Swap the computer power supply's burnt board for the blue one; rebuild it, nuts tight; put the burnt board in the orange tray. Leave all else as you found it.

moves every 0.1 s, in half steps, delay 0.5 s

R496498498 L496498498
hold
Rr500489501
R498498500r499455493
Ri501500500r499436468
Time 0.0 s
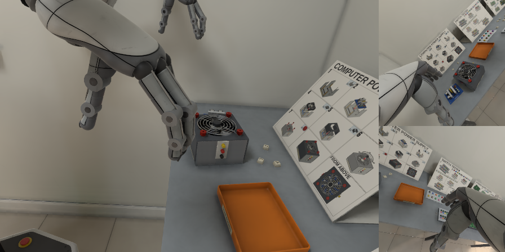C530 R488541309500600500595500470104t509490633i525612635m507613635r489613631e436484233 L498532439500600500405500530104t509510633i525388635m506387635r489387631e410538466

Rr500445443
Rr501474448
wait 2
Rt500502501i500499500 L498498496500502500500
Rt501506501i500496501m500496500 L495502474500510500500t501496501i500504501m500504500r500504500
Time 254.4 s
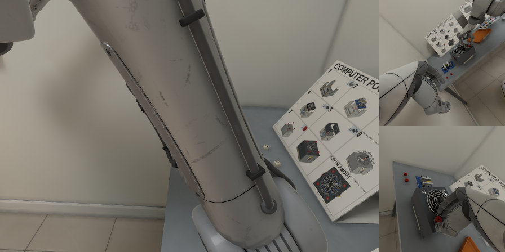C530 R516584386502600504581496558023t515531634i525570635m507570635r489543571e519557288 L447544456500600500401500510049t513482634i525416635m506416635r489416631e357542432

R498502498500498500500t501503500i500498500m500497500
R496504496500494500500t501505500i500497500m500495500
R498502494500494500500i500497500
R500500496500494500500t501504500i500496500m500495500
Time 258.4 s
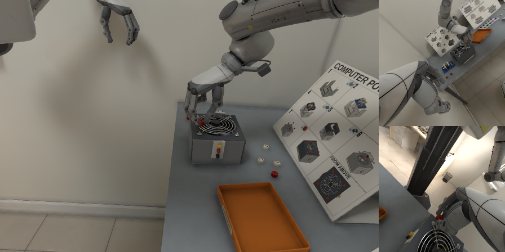C530 R516578386496600499402496479010t516536634i526563635m507561635r489547560e567489322 L447544456500600500401500510049t513482634i525416635m506416635r489416631e356542432

Rt499510497
Rt499510497
Rt499510497
Rt499510497m499495498
Rt499510497
Rt499510497
Rt499509497
Rt498509497
Rt498509498
R500498496500508500500t498509498
R504498494500522500500t498510498
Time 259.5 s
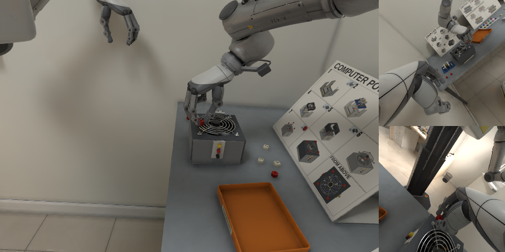C530 R516578386496600499402496479009t516536634i526563635m506560635r489547560e567489322 L447544456500600500401500510049t513482634i525416635m506416635r489416631e356542432

R506500492500532500500t498510497i499496499
R508500490500538500500t498511497
R508498488502540502500t498510496
R508498490502540502500t498512496i499494498m500494497
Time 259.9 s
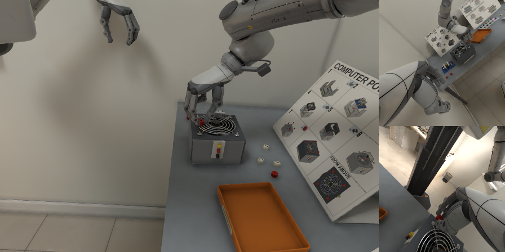C530 R516578386496600499402496480009t516536634i526563635m506560635r489547560e567489322 L447544456500600500401500510049t513482634i525416635m506416635r489416631e356542432

R506498490500538500500t498513495i498493497e508488462
R508498490500538500500t498511497i498493498e507482464
R508498490502540500500t498513496
R506500490502540500500t498513496i499493498m500493497
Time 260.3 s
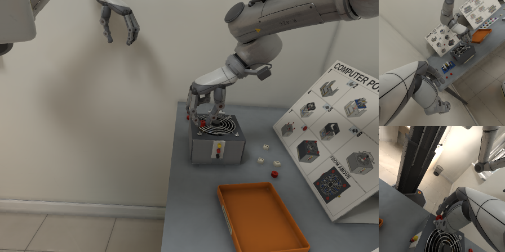C530 R517578385496600500400496503009t516537634i526563635m506560635r489547560e568488316 L447544456500600500401500510049t513482634i525416635m506416635r489416631e356542432

R506500490502540500500t498514495
R508500488500540500500t498514495
R515500485500538500500t498514495
R523500477502536500500t498513495
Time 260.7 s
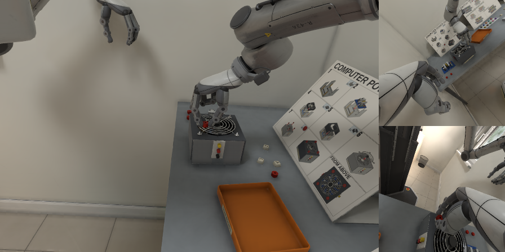C530 R519578383496600501405495531009t516537634i525563635m506560635r489547560e570485307 L448544456500600500401500510049t513482634i525416635m506416635r489416631e356542432

R535498465502534500500t497513495
R548500454502536500500t497513496
R554500448502538500500t497511497i498494498m500495497
R556502448500540500500t497512497i498493498m500494497
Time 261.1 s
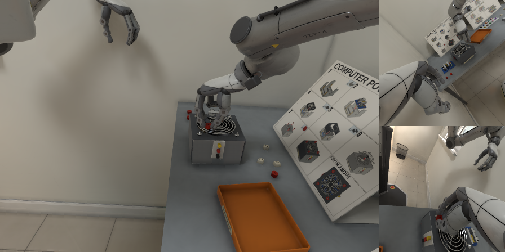C530 R522578381496600502420496560008t516537634i526563635m506560635r489547560e571483297 L448544456500600500401500510049t513482634i525416635m506416635r489416631e357542432

R554500450500540498500t497513496i498493497
R554500452500540498500t497514495
R554500450500540498500t497514495
R556502450502540500500t497514495
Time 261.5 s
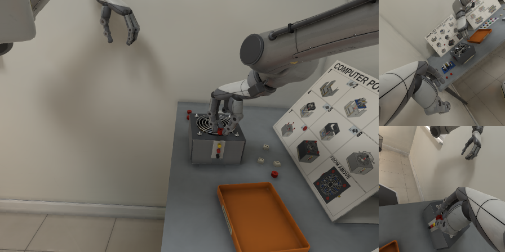C530 R530578374497600503436495576009t516537633i526563635m506560635r489547560e570483285 L448544456500600500401500510049t513482634i525416635m506416635r489416631e357542432

R554502450502538500500t497513496
R554502450500538498500t497513496
R554500452500540498500t497513496
R556500452500540498500t497514496
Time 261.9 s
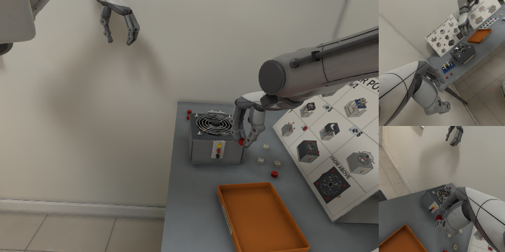C530 R542578364498600504460496592009t516537634i525563635m507560635r489547560e566484267 L448544456500600500401500510049t513482634i525416635m506416635r489416631e357542432

R554502452500540498500t497514496i499493498
R554502452500540500500t497514496
R554502452500540500500t496514495
R552504454500540498500t496513495
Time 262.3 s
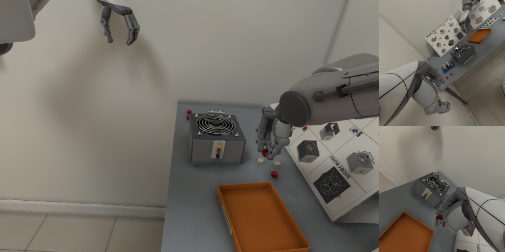C530 R553579354499600504487496599009t516537634i525563635m507560635r489547560e560485253 L448544456500600500401500510049t513482634i525416635m506416635r489416631e357542432

R546512458500538498500t496513495
R539526466500532498500t496513496
R529548473500522498500t496513496
R515576485500510498500t496513496
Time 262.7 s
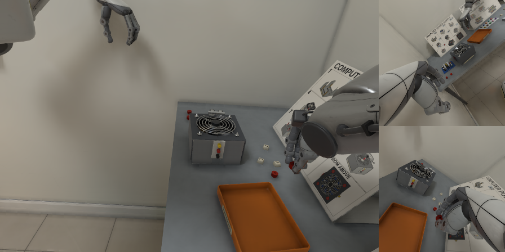C530 R565579344500600504516496599009t516537634i526563635m507560635r489547560e553486242 L448544456500600500401500510049t513482634i525416635m506416635r489416631e357542432

R504590492t496513495
R500584498t496514495
R498566500t496513495
R496544500t496513496
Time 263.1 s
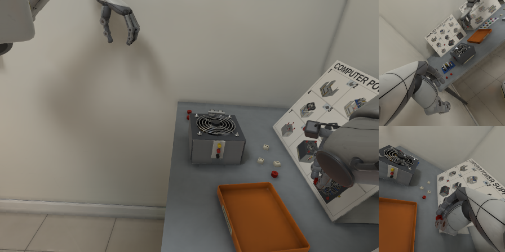C530 R575583336501600504540496591009t516537634i526563635m507560635r489547560e547491235 L448544456500600500401500510049t513482634i525416635m506416635r489416631e357542432

R496530500t496513496
R496522500t495508498i499495498m500496498
R498516500t495509497
Rt495509497
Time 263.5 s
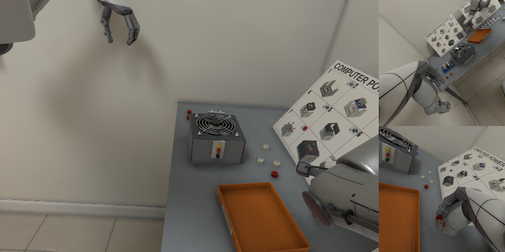C530 R577600334502600504542496590009t516537633i526563635m507560635r489547560e542506236 L448544456500600500401500510049t513482634i525416635m506416635r489416631e357542432

Rt496510497i499496499
Rt496510497
Rt496510497
Rt496509497
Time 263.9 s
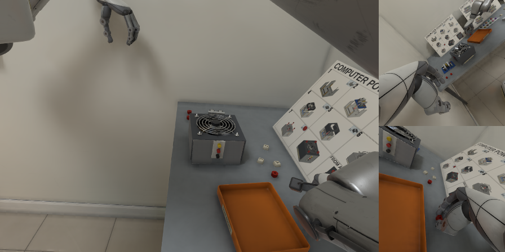C530 R576607334502600504542495591009t516536634i526563635m507560635r489547560e540513238 L448544456500600500401500510049t513482634i525416635m506416635r489416631e357542432

Rt496509497
Rt496509497
Rt496509497
Rt496509497
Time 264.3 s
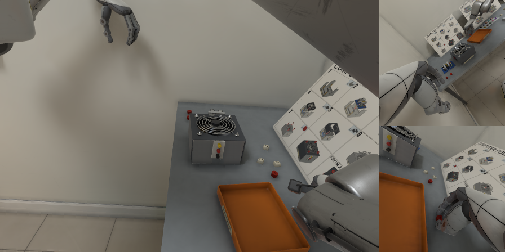C530 R576607334502600504542495590009t516536634i526563635m507560635r489547560e540514238 L448544456500600500401500510049t513482634i525416635m506416635r489416631e357542432

Rt496509497
Rt496509497
Rt497507498i499497499m500497499
Rt499502500i500499500m500499500
Rt500499500i500501500m500501500
hold
Rt500499500i500501500
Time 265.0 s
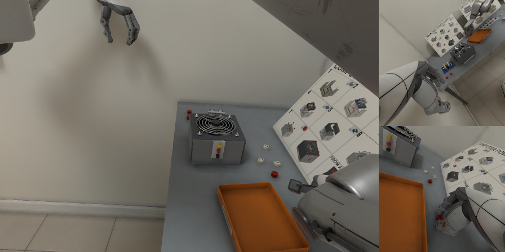C530 R576607334502600504542495590009t516536634i526563635m507560635r489547560e540514238 L448544456500600500401500510049t513482634i525416635m506416635r489416631e357542432

Ri500501500m500501500
Rt500497500i500503500m500503500
Rt499493500i500508500m500510500r500499503
Rt499493500i500508500m500511500r500499506
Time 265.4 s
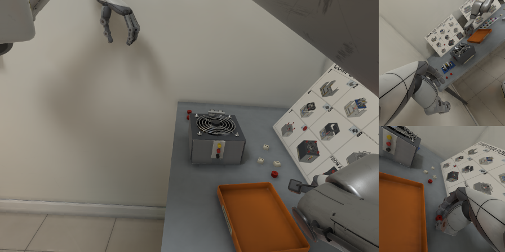C530 R576607334502600504542495590012t516535634i526564635m507561636r489547560e540514238 L448544456500600500401500510049t513482634i525416635m506416635r489416631e357542432

hold
Rt500499500r500499506
Rr500498505
R498494500r500498504
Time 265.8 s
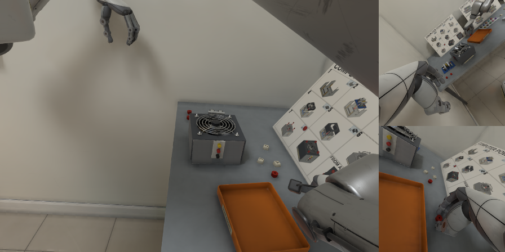C530 R576607334502600504542495590016t516533634i526566635m507563635r489547560e540514238 L448544456500600500401500510049t513482634i525416635m506416635r489416631e357542432

R498482500i499500500
R498466500r500500501
R496444500500496500500
R496424500500492500500
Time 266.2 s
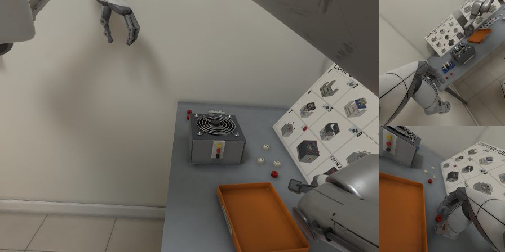C530 R576607334502600504542495590030t515527634i526573635m507573635r489545568e540514238 L448544456500600500401500510049t513482634i525416635m506416635r489416631e357542432

R496406502500488500500
R490400510500486500500e540394504
R470416537500486502500e537424518
R451440564500486502500e531474531
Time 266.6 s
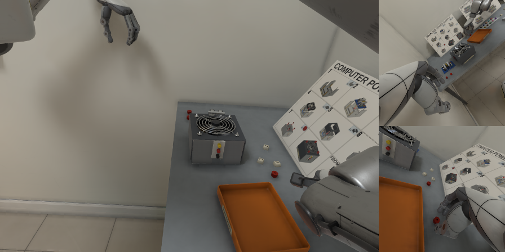C530 R576601334502600504542495591030t515527634i525573635m507573635r489544571e542509237 L448544456500600500401500510049t513482634i525416635m506416635r489416631e357542432

R439468582500486502500e526516541
R434484587500486500500e524540551
R432492587500486500500
R430494587500486500500
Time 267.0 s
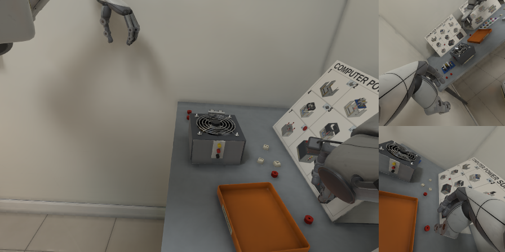C530 R575584336502600504534495594030t515527634i525573635m507573635r489544571e547494236 L448544456500600500401500510049t513482634i525416635m506416635r489416631e357542432

R430494589500486500500
R430492591502488500500
R432492589502488500500
R430494587500486500500
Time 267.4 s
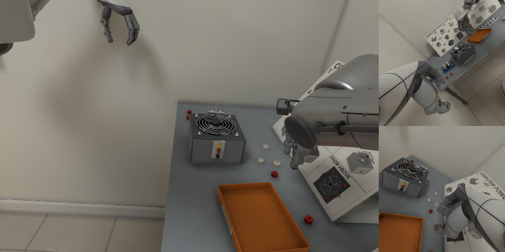C530 R563578353501600504525496597030t515527634i525573635m507573635r489544571e552494243 L448544456500600500401500510049t513482634i525416635m506416635r489416631e357542432

R432494587500486500500
R434494585502488500500e506540592
R441494574502490500500e503532584
R451494562500490500500e499526574
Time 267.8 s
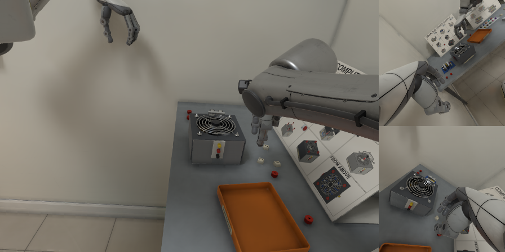C530 R549578372501600504516495599030t515527634i525573635m507573635r489544571e555507257 L448544456500600500401500510049t513482634i525416635m506416635r489416631e357542432

R464496545e498520556
R475496529502496500500e496512538
R487498514e497506520
R494498506500498500500e500502510
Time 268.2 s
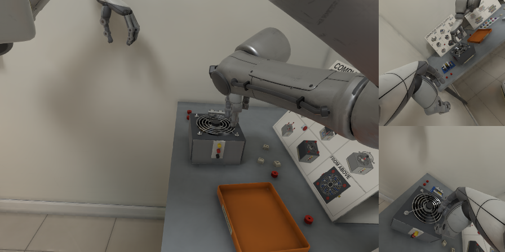C530 R534577392501600505506495600030t515527634i525573635m507573635r489544571e557519280 L448544456500600500401500510049t513482634i525416635m506416635r489416631e357542432

hold
hold
hold
hold
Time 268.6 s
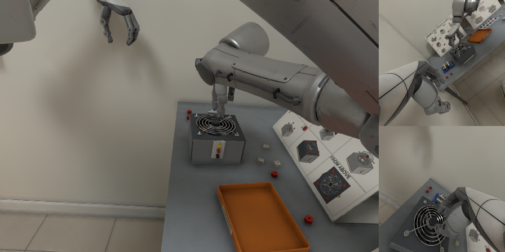C530 R528576399500600505502495600030t515527634i525573635m507573635r489544571e557522287 L447544456500600500401500510049t513482634i525416635m506416635r489416631e357542432

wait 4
R500514498
R500532500500498500500
R500536500
R500528498
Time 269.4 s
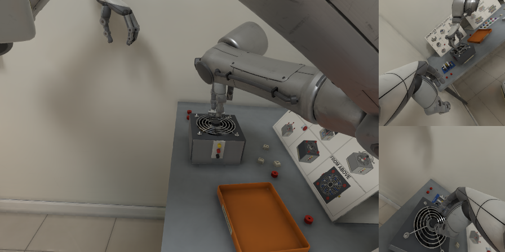C530 R528576399500600504502496600030t515527634i525573635m507573635r489544571e556522288 L447544456500600500401500510049t513482634i525416635m506416635r489416631e357542432

R500522498
R498518498
R498510498
hold
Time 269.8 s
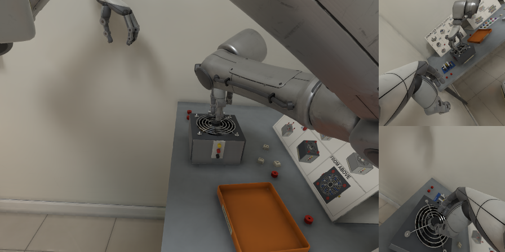C530 R528582400500600504501496600030t515527634i525573635m507573635r489544571e555524289 L447544456500600500401500510049t513482634i525416635m506416635r489416631e357542432

hold
Rt500502500i500497500m500497500
Rt501506500i500495500m500495500
Rt501509500
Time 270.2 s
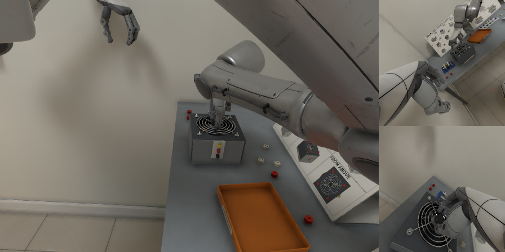C530 R528585400500600504501496600029t515528634i525573635m507573635r489544571e554526288 L447544456500600500401500510049t513482634i525416635m506416635r489416631e357542432

Rt501503500i500495500m500495500
Rt500498500i500495500m500495500
Rt500502500i500499500m500499500
Rt501508498i500499499m500499499r500500499
Rt502514497i500498499m500499499r500500497
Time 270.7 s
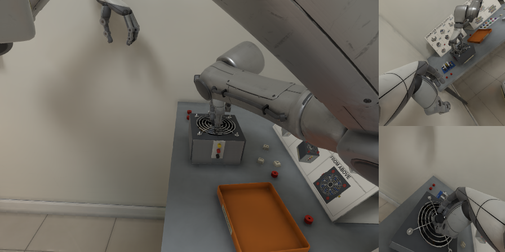C530 R528586400500600504501496600025t515530634i525571635m507571635r489544571e553526288 L447544456500600500401500510049t513482634i525416635m506416635r489416631e357542432

Rt502514496i499496498m499496498
Rt501512497r500500497
R500496500t501512497i499494499m499494498r500500497
R500492500t501512497r500500497
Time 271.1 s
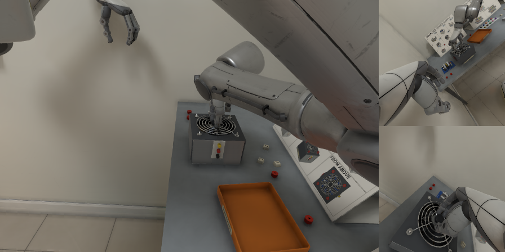C530 R528586400500600504501496600021t515530635i525566636m507567636r489544571e553526288 L447544456500600500401500510049t513482634i525416635m506416635r489416631e357542432

R500486500t501512497r500500497
R500482500
R498478500t501512497i499495498m500495498r500501497
R498474500t501512497r500501497
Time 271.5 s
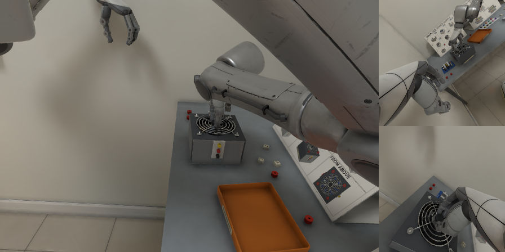C530 R528586399500600504501496600019t516533634i525568635m507568635r489544568e553526288 L447544456500600500401500510049t513482634i525416635m506416635r489416631e357542432

R504468502t501512497
R510464508500502500500t501512497r500501498
R525466525500504500500t501512497
R548474548500506500500t501512497r500502499
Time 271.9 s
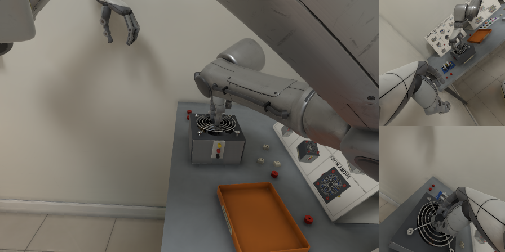C530 R528584400500600504501496600019t516533634i526567636m506568635r489544564e554525288 L448544456500600500401500510049t513482634i525416635m506416635r489416631e357542432

R565484565t501512497
R573492573500504500500t501511497
R575496575502506500500t501511497e509478566
R575496575502506500500t501511497
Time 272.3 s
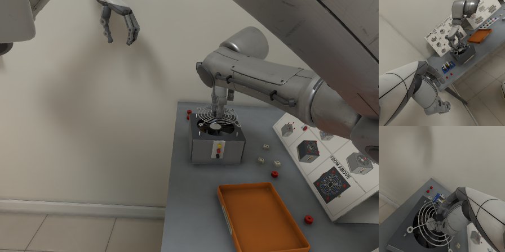C530 R529578401500600504501496600019t516533634i526567636m507568635r489545561e556522289 L448544456500600500401500510049t513482634i525416635m506416635r489416631e357542432

R577496575502506498500t501511497
R577498575502506498500t501511497
R571512571502506498500t501511497
R562536561502506498500t500511497
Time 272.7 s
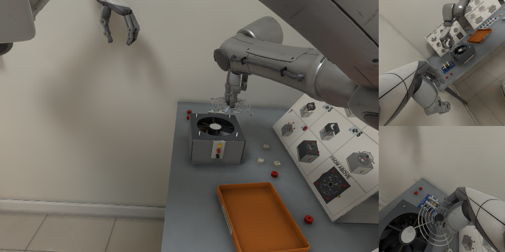C530 R542574413500600504504496600019t516533634i526568636m507568635r489547560e559518300 L448544456500600500401500510049t513482634i525416635m506416635r489416631e357542432

R544564542500508498500t500511497
R523586519t500511497
R506594502502506498500t500511497
R498586496t500511497i499494498
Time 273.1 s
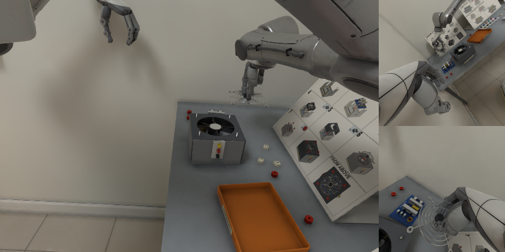C530 R558574429500600504509496600019t516533634i526568636m507568635r489547560e560513314 L447544456500600500401500510049t513482634i525416635m506416635r489416631e356542432

R496566496502504498500t500511497
R496550496t500511497
R498536496t500511497
R498526496t500511497
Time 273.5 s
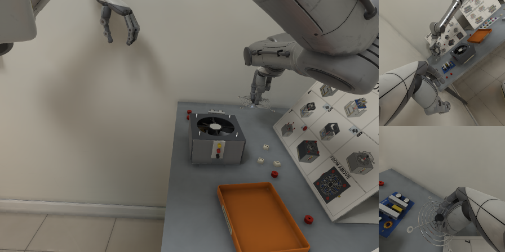C530 R568586439500600504513496599019t516533634i526568636m507568635r489547560e554517327 L447544456500600500401500510049t513482634i525416635m506416635r489416631e356542432

R500522496t500511497
R498520496t500511497
R498514498t500511497
Rt500511497
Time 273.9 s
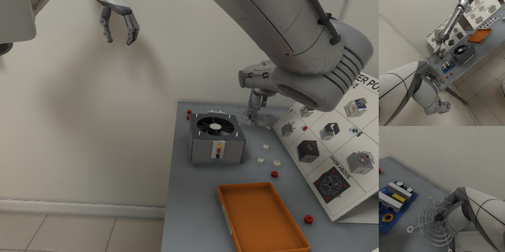C530 R568601439500600504515496599019t516533634i526568635m507568635r489547560e548524330 L447544456500600500401500510049t513482634i525416635m506416635r489416631e356542432

Rt500511497
Rt500511497
Rt500511497
Rt500511497
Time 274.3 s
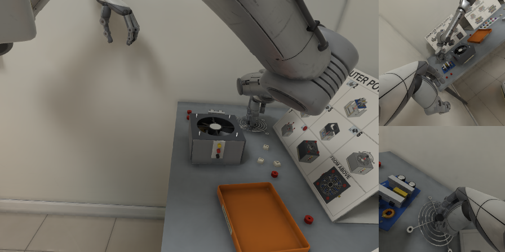C530 R568606439500600505515495599019t516533634i526568635m507568635r489547560e546526331 L447544456500600500401500510049t513482634i525416635m506416635r489416631e356542432

Rt500511497
R498498496t500511497
Rt500511497
R500498496t500511497
Rt500511497
Rt500511497
Rt500509498i499496499m500496499
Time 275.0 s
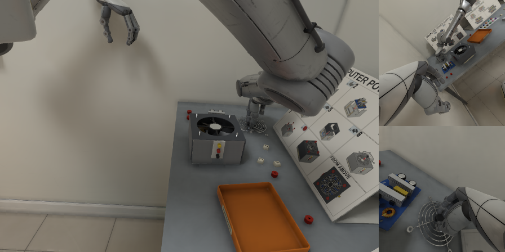C530 R568607439501600505515495599019t516533634i525567635m507568635r489547560e545527332 L447544456500600500401500510049t513482634i525416635m506416635r489416631e356542432

Rt500503499i500499499m500499499
Rt500499500i500501500m500501500
hold
Rt500499500i500501500m500501500
Rt500499500i500501500m500501500
Rt500497500i500503500m500503500
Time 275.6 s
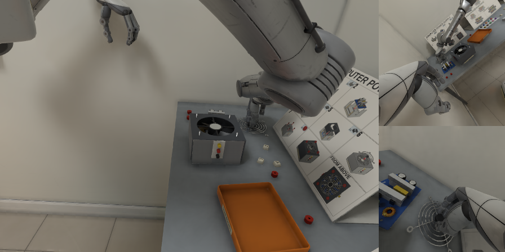C530 R568607439501600505515495599019t516533634i525567635m507568635r489547560e545527331 L447544456500600500401500510049t513482634i525416635m506416635r489416631e356542432

Rt499496500i500504500m500504500
Rr500499501
hold
Rm500502500
hold
R498498496
